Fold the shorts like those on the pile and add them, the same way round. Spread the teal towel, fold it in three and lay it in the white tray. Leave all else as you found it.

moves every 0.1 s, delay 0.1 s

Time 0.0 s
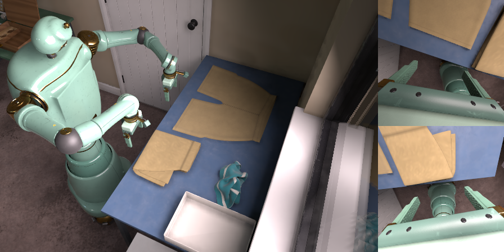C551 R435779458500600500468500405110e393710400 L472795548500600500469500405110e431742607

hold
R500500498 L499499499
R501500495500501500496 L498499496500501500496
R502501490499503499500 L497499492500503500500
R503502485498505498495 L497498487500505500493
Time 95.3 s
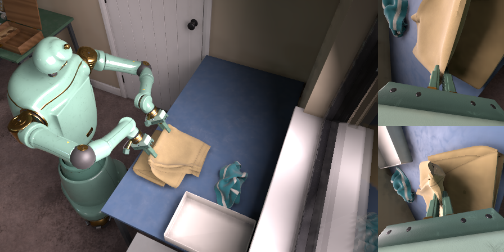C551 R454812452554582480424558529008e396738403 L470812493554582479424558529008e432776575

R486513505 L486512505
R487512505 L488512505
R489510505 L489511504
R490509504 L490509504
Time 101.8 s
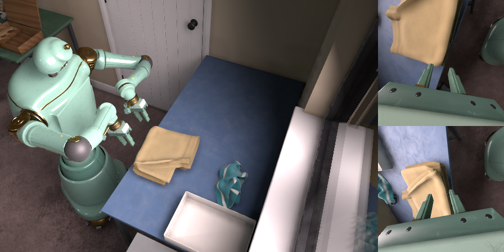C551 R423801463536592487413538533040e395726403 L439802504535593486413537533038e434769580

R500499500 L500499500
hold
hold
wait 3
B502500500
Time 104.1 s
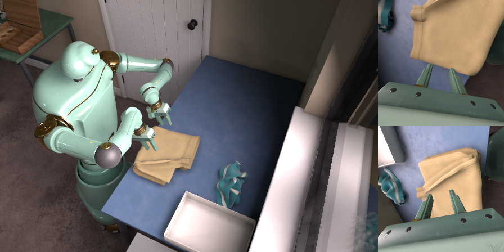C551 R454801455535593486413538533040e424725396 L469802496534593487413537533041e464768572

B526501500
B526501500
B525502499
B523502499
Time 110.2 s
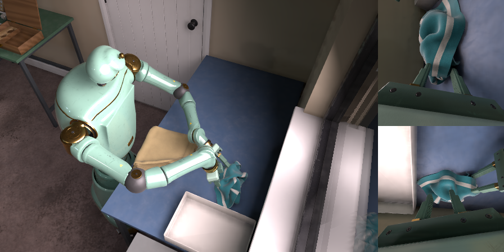C551 R531806415531595501497500600040e449746383 L545825446568553450457585532050e486786542

L505499496
L503499497
hold
hold
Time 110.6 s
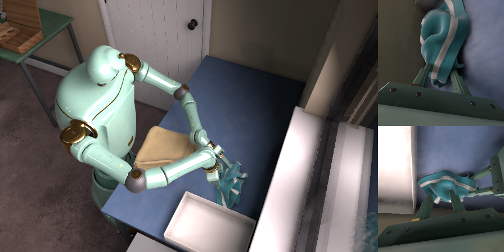C551 R531806415531595501497500600040e449746383 L547825444568553450457585532050e486785539

hold
L500499500500500500490
L499499501500500500490
L499499501500500500490
L499499501500500500490
L499498500500500500490
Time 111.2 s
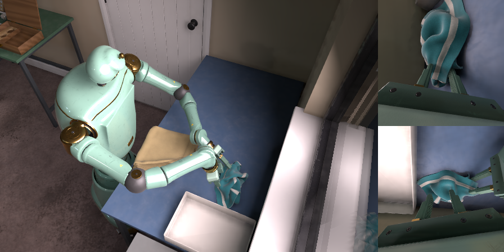C551 R531806415531595501497500600040e449746383 L547825444568553450457585532040e486785539

L498498501500500500490
L498499501500500500490
L499499501500500500490
L499499500
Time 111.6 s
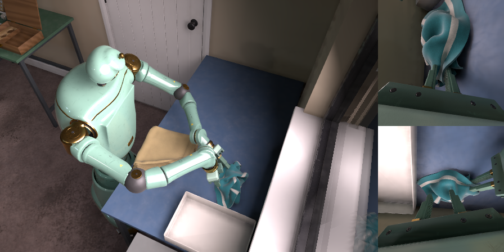C551 R531806415531595501497500600040e449746383 L546825445568553450457585532020e486785540

L499499500500500500494
L499500500500500500495
hold
hold
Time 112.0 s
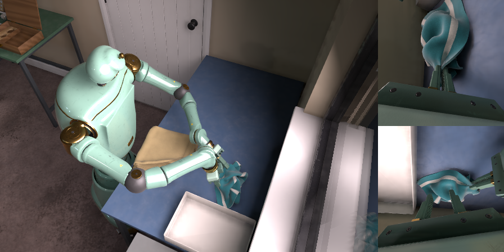C551 R531806415531595501497500600040e449746383 L546825445568553450457585532006e486786540

L500499500
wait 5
L498498501
L497496502
L496494505
L494492507
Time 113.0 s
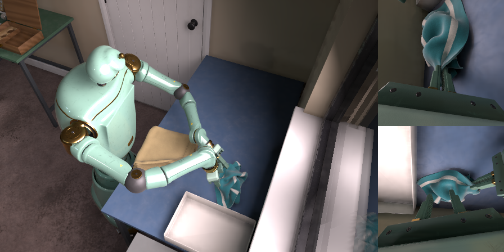C551 R531806415531595501497500600040e449746383 L546824445568553450457585532006e486785540

L494492509
L495493510500499500500
L496495511500497500500
L496497512500496501500
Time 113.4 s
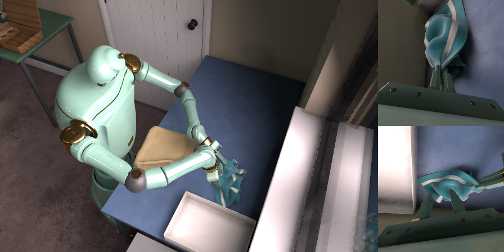C551 R531806415531595501496500600040e449746383 L544821448569553451457585531006e486785545

L497498514500496501500
L498498515501495501500
L499498515501495501500
L499499515501496501500
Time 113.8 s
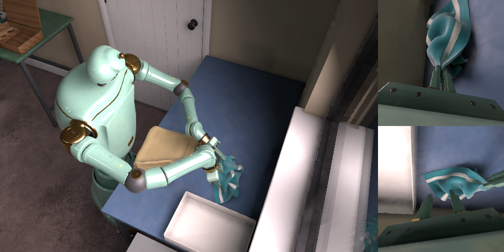C551 R531806415531595501497500600040e449746383 L542820454571555455454584529005e485786548

L500499517501496501500
L501499517500496501500e500497511
L502499517500496501500
L502499515501496501500
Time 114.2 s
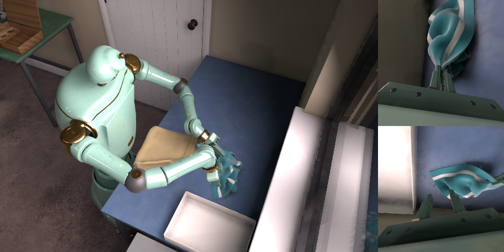C551 R531806415531595501497500600040e449746383 L542820461573556460451583527005e485786553

L502500512501497501500
L501500507500498501500
hold
hold
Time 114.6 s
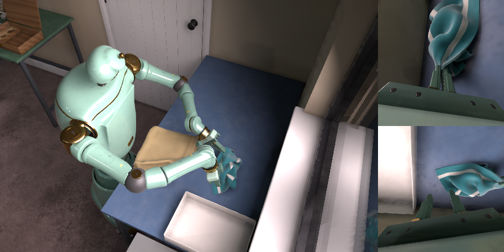C551 R531806415531595501497500600040e449746383 L543820466573557464449582525005e484786556

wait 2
R500502501
R500505502
R501510504500500501500
R501515505
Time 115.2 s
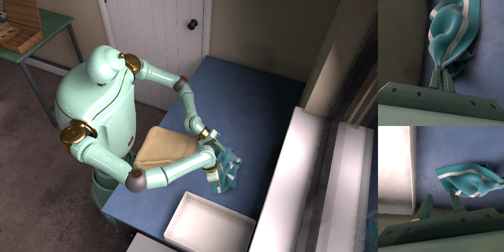C551 R531807415531595501497500600040e449747383 L543820466573557464448582525005e484786556

R501517506500500502500
R501518505
R501518505500499501500
R501518503499499501500
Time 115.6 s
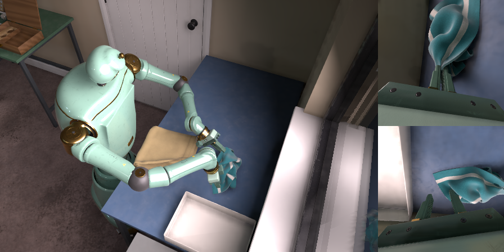C551 R531815417528596501496500600040e451751387 L543820466573557464448582525005e484786556

R500519503
R500519502500500501500
R499519501
R499518501
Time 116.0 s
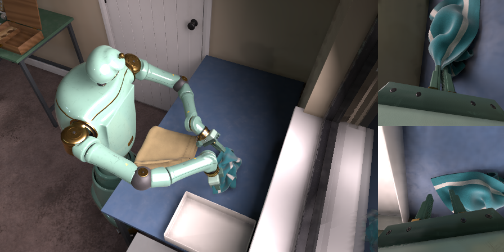C551 R532823418527596501496500600040e452755390 L543820466573557464448582525005e484786556

R500518500500500500500
R500516500
R499512500
R499507500
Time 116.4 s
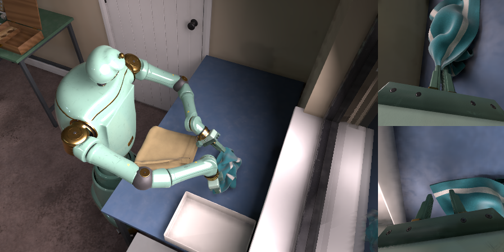C551 R532831418526597501496500600040e452760393 L543820466573557464448582525005e484786556

hold
R500500501
hold
hold
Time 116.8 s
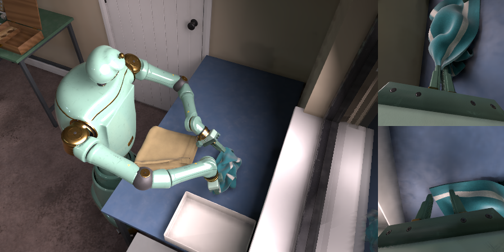C551 R532833418526597501496500600040e452761393 L543820466573557464448582525005e484786556

hold
R500501500
R500502500
R500503500
R500503500
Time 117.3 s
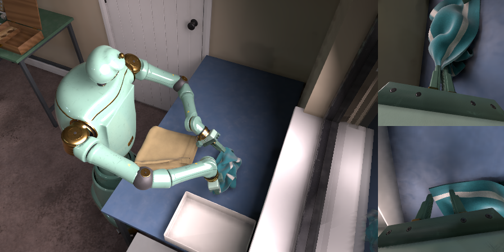C551 R532834419526597501496500600040e452762394 L543820466573557464448582525005e484786556

R500502500
R501502500
hold
R500502500
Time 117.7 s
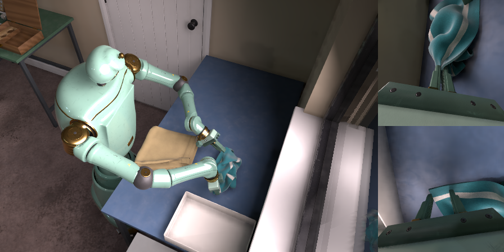C551 R532835419526597501496500600040e452762394 L543820466574557464448582525005e484786556

hold
R500503500
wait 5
R500502500500500500495
hold
R500503500
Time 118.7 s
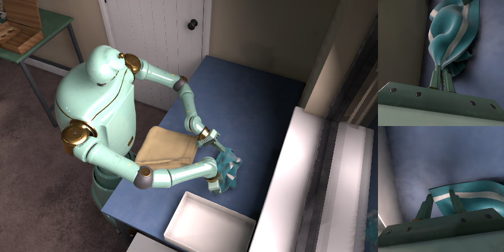C551 R532835419526597501496500600035e452762394 L543820467574557464448582525005e484786556

hold
R500503501499500500496
hold
hold
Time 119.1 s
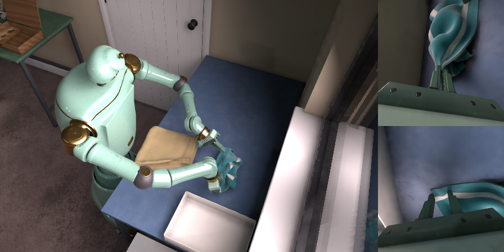C551 R532835419526597501496500600031e453762395 L543820467574557464448582525005e484786556

hold
R499503501500500500496
hold
R499503501
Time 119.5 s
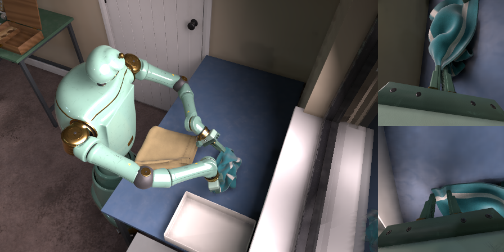C551 R532835419526596501496500600028e453762395 L543820467574557464448582525005e484786556

hold
R500503501500500500496
hold
R499503501
hold
R500503501500500501496
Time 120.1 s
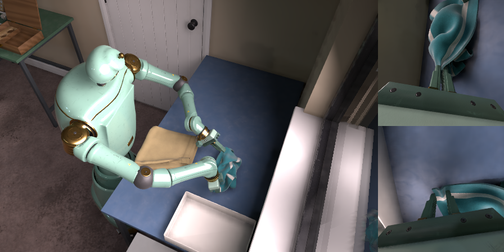C551 R532835419526596501496500600024e452762395 L543820466574557464448582525005e484786556

hold
R499503501
hold
R500503501500500500496
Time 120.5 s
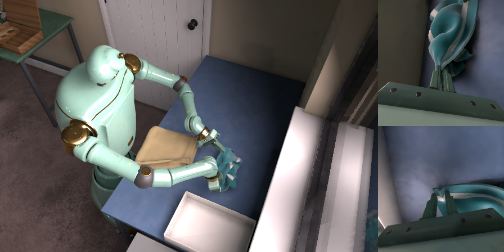C551 R532835419526597501496500600019e453762395 L543820466574557464448582525005e484786556

hold
R499503501
hold
R500503501500500500496
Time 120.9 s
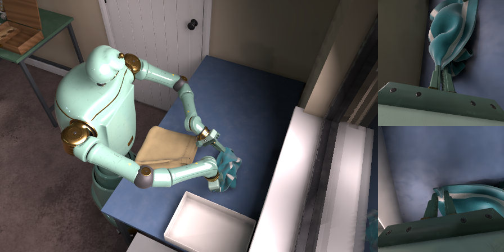C551 R532835420526597501496500600016e453762395 L543820466574557464448582525005e484786556

hold
R499503501
hold
R500503501500500500497
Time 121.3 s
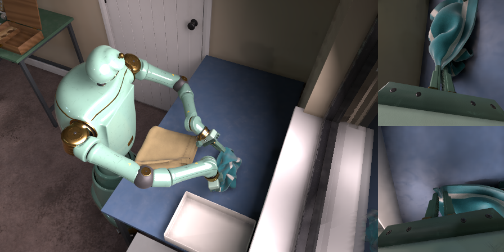C551 R532835420526597501496500600012e453762395 L543820466574557464448582525005e484786556

R499503502500500500505
hold
R500503501500500500514
R500504501500500500497
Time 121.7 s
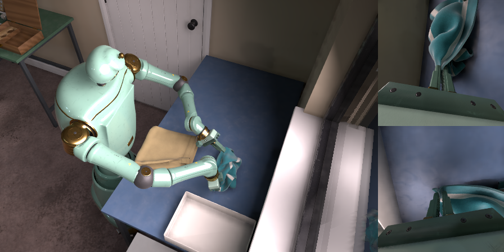C551 R532835420526596501496500600008e453762395 L543820466574557464448582525005e484786556

R499503501500500501491
R499503501500500501495
hold
hold
